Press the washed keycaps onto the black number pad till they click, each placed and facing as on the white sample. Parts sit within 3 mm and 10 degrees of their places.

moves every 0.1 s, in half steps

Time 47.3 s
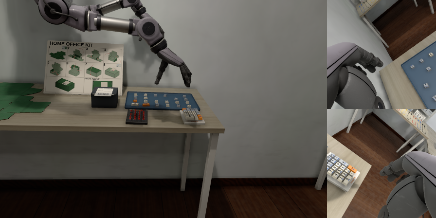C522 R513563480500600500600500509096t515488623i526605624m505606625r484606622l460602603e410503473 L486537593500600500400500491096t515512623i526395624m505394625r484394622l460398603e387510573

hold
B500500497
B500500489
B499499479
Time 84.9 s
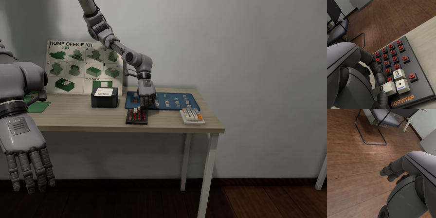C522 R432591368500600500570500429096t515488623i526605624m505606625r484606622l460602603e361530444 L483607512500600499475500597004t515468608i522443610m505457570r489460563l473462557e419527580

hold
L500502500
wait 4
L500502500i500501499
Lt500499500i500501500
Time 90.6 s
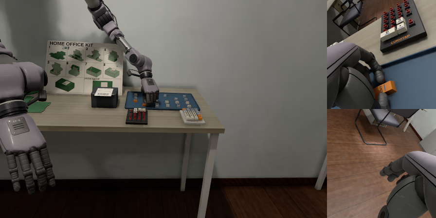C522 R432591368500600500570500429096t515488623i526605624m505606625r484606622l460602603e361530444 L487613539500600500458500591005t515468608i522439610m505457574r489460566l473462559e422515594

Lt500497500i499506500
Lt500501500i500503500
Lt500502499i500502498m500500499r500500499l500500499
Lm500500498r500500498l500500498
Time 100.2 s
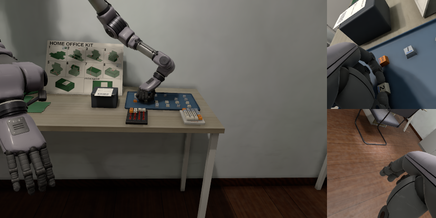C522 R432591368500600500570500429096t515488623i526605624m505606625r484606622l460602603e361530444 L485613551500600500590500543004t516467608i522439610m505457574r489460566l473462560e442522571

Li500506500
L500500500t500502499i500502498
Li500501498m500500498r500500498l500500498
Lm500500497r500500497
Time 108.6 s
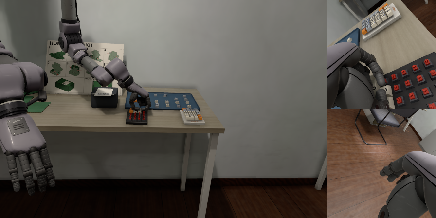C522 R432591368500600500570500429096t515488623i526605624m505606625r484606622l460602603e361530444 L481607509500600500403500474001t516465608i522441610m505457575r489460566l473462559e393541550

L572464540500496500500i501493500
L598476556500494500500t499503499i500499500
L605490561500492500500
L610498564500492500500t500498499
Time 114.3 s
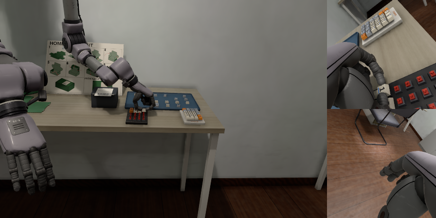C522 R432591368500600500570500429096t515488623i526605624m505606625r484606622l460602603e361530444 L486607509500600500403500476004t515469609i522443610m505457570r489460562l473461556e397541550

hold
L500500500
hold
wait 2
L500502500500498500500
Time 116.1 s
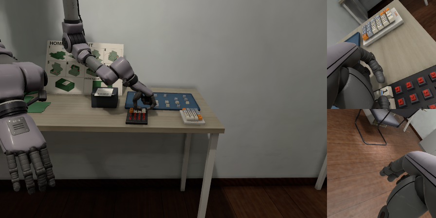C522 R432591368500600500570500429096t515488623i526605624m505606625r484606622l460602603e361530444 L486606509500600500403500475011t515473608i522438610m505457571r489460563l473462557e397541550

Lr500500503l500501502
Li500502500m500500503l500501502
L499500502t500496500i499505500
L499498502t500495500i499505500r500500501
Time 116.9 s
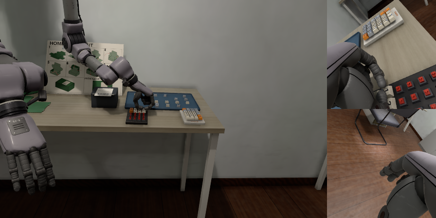C522 R432591368500600500570500429096t515488623i526605624m505606625r484606622l460602603e361530444 L485606509500600500403500475000t515465609i521448610m505457575r489460566l473463559e397541550

L500510500t501496500
L500512500t501496500
L500516500t500496500
L500516500t500495500
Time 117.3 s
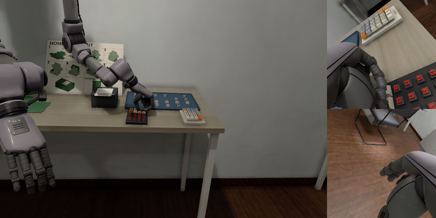C522 R432591368500600500570500429096t515488623i526605624m505606625r484606622l460602603e361530444 L486608509500600500403500475000t515461608i521450609m505457575r489460566l473463559e397541549

L498518500
L499522502
hold
L497520503t501498501
hold
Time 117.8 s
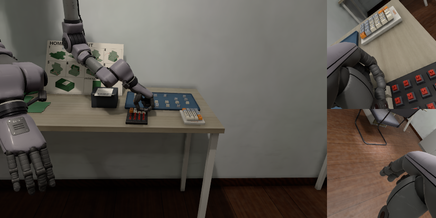C522 R432591368500600500570500429096t515488623i526605624m505606625r484606622l460602603e361530444 L486609508501600500403501475000t515460607i521450608m505457575r489460566l473463559e397541549

hold
L497494503t501502502i501494502
L498472511t501507502i501489502
L513462544500498500500t500511502i501487501
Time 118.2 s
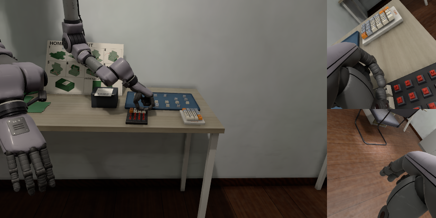C522 R432591368500600500570500429096t515488623i526605624m505606625r484606622l460602603e361530444 L485606509500600500403500475000t516462608i522444610m505457575r489460566l473463559e397541550

L527466584500496500500t500510500i501490500
L536480613
L538492620500496500500i500498500
L539500624500496500500
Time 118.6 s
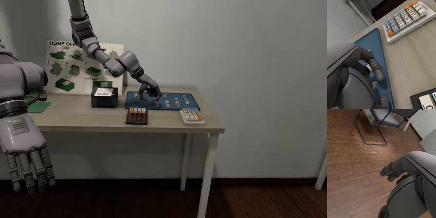C522 R432591368500600500570500429096t515488623i526605624m505606625r484606622l460602603e361530444 L492602530500600500404500472011t516472608i523435610m505457575r489460566l473463559e403535571

L537502617500496500500
L533512601502496500500
L525522578
L514532548500498500500
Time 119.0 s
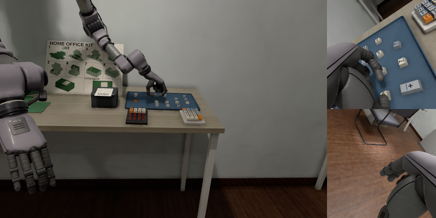C522 R432591368500600500570500429096t515488623i526605624m505606625r484606622l460602603e361530444 L498604551500600500405500470012t516472608i523435610m505457575r489460566l473463559e411525586

L506532525
L502522508
L500508500
hold
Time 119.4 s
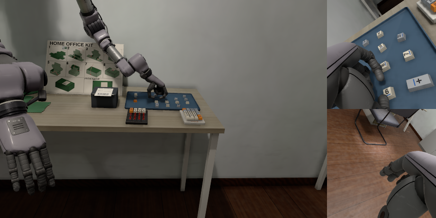C522 R432591368500600500570500429096t515488623i526605624m505606625r484606622l460602603e361530444 L499609554500600500405500470012t516472608i523435610m505457575r489460566l473463559e412525586

hold
L500508500500502500500
L500518500
L500520500500502500500
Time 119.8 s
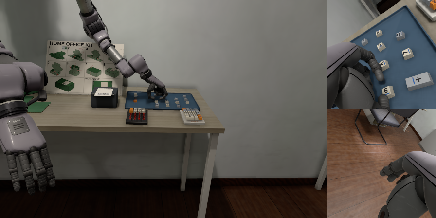C522 R432591368500600500570500429096t515488623i526605624m505606625r484606622l460602603e361530444 L499610554500600500404500470012t516472608i523435610m505457575r489460566l473463559e412526585

L500516500t500497500i500502500
L500510500t500494500i500505500
L500506500i500505500
Li500505500
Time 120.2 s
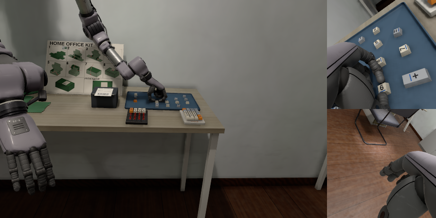C522 R432591368500600500570500429096t515488623i526605624m505606625r484606622l460602603e361530444 L499613554500600500404500471005t516467608i522439610m505457575r489460566l473463559e411527583

Li500505500
Lt500503500i500501500
Lt500502499i500501498m500500498r500500499l500500499
Lm500500497r500500498l500499498
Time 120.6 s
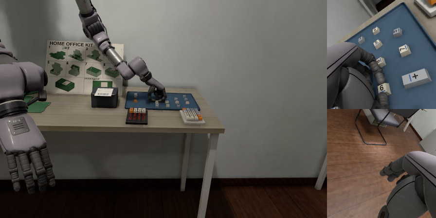C522 R432591368500600500570500429096t515488623i526605624m505606625r484606622l460602603e361530444 L499613554500600500404500471005t515469608i522441610m505457574r489460566l473463559e411527583

Lt500498499i500503499r500500497
Lm500500498
Ll500500499
L500496498m500500499r500500499
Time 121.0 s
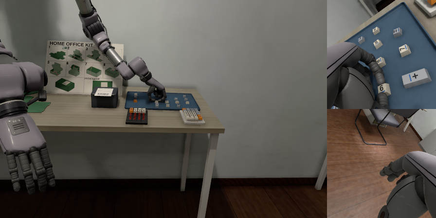C522 R432591368500600500570500429096t515488623i526605624m505606625r484606622l460602603e361530444 L499613554500600500404500471004t515469608i522442609m505457571r489460563l473462557e411527583

L497476495500504500500
L495454487500512500500
L483446465500536500500
L472454437500558500500
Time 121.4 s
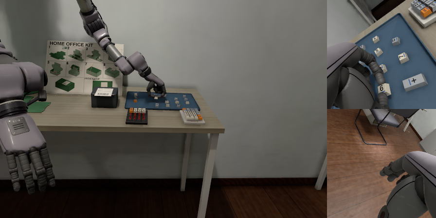C522 R432591368500600500570500429096t515488623i526605624m505606625r484606622l460602603e361530444 L498605551500600500402500482004t515469608i522443609m505457571r489460562l473462557e411524588

L464474420500572500500
L463490414500576500500
L463498414500578500500
L462500412498578500500
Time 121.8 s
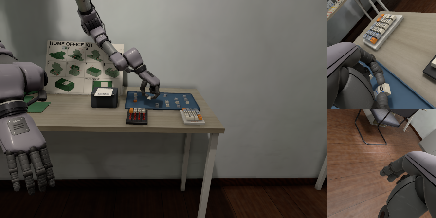C522 R432591368500600500570500429096t515488623i526605624m505606625r484606622l460602603e361530444 L490602534501600501406500534004t515469608i522443609m505457571r489460562l473462557e407524589

L465500414499578502500
L465500414499578502500
L465500416498576500500
L463500416498574500500
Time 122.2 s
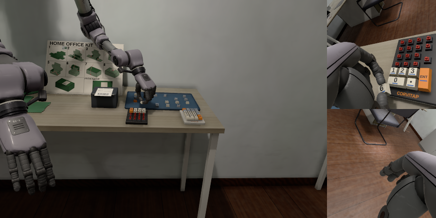C522 R432591368500600500570500429096t515488623i526605624m505606625r484606622l460602603e361530444 L483602517501600501437500577004t515469608i522443609m505457571r489460562l473462557e409527584

L467502426499568502500
L475506438499556502500
L484514459499538502500
L489520474499522502500
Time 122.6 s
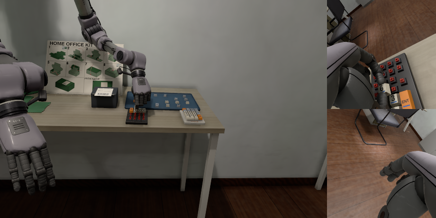C522 R432591368500600500570500429096t515488623i526605624m505606625r484606622l460602603e361530444 L478603504501600500472500596004t515469608i522443609m505457571r489460562l473462557e412531576

L495516487
L499506496500504500500
hold
hold
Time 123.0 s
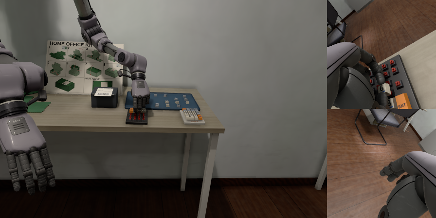C522 R432591368500600500570500429096t515488623i526605624m505606625r484606622l460602603e361530444 L477605502500600500477500597004t515469608i522443609m505457571r489460562l473462557e412532573

L500506500500496500500
L500510500
L500512500500496500500
L500508500
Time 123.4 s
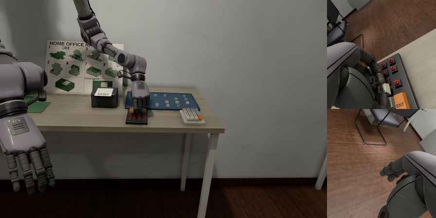C522 R432591368500600500570500429096t515488623i526605624m505606625r484606622l460602603e361530444 L477607502500600500475500597004t515469608i522443609m505457571r489460562l473462557e412533573

L500506500
hold
hold
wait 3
L500502500t501499500
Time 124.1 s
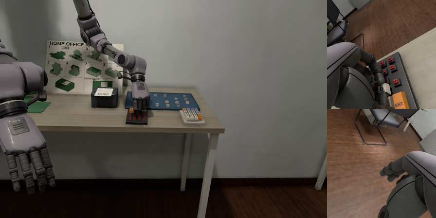C522 R432591368500600500570500429096t515488623i526605624m505606625r484606622l460602603e361530444 L477608502500600500474500597004t515469608i522443609m505457571r489460562l473462557e412533572

Lt500499500i500501500
L500502500t500501500i500499500
hold
L500502500t500502500i500499500
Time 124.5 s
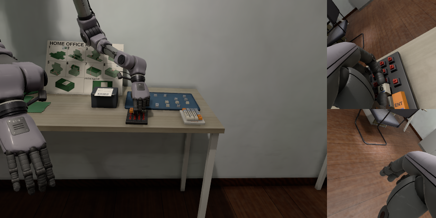C522 R432591368500600500570500429096t515488623i526605624m505606625r484606622l460602603e361530444 L477608502500600500474500597005t515469608i522442610m505457571r489460562l473462557e412533572

Lt500502500i500498500
L500500500t500503500i500498500
L498492500t500503500i500498500
L498486500
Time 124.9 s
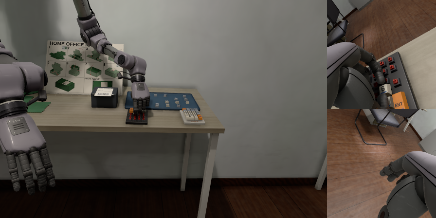C522 R432591368500600500570500429096t515488623i526605624m505606625r484606622l460602603e361530444 L477607502500600500474500597009t515472607i522440610m505457571r489460562l473462557e411533572

Li500499500
Lt500499501i500498500m500500502r500500502l500500501
Lt500497501m500500503r500500503l500500502
hold
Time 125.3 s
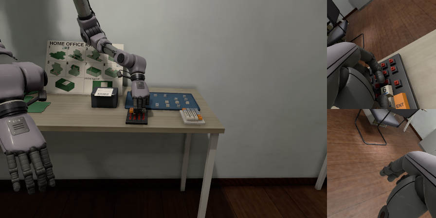C522 R432591368500600500570500429096t515488623i526605624m505606625r484606622l460602603e361530444 L477606502500600500474500597009t515472608i522438610m505457572r489460564l473462558e411533573

L500498500i500502500m500500502r500500502l500500502
Lt500496500i499505500
L500498500t500495500
L500498500i499505500
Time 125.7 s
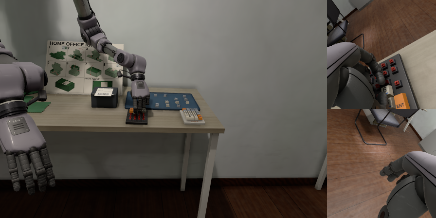C522 R432591368500600500570500429096t515488623i526605624m505606625r484606622l460602603e361530444 L477606502500600500474500597003t515467609i522442610m505457574r489460566l473462559e412533573

Lt500497500i499505500
L500504500t500497500i499505500
L500508500t500497500i499505500
L500510500t500496500
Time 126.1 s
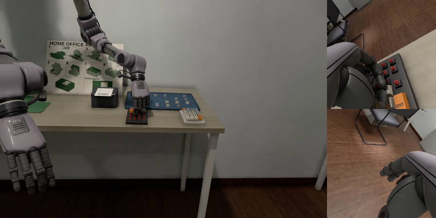C522 R432591368500600500570500429096t515488623i526605624m505606625r484606622l460602603e361530444 L477607502500600500474500597000t515463609i521448610m505457574r489460566l473462559e411533573

L500512500t500496500
L500516500t500496500
L500516500t500500499i500501499
L498520500t501497498i500505497m500500499r500500499l500500499
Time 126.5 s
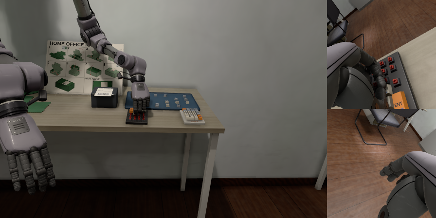C522 R432591368500600500570500429096t515488623i526605624m505606625r484606622l460602603e361530444 L477608502500600500474500597000t515460607i521450609m505457574r489460566l473462559e411533572

L499522502t501493497i499508496m500500497r500500497l500500497
Lt501490497i499509496
Lm500500497r500500497l500500498
L497518505m500500497r500500497l500500498
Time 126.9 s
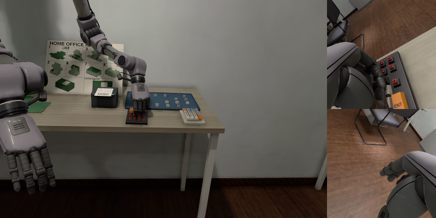C522 R432591368500600500570500429096t515488623i526605624m505606625r484606622l460602603e361530444 L477609502500600499474501597000t515461606i521452607m505457571r489460563l473462557e411534571

Lm500500497r500500497l500500498
L497514505t502491497i500507496
L497492505t501496499i500501499m500501500r500500501
L502470508500496500500t501505501i501491501m500500504r500500504l500500503
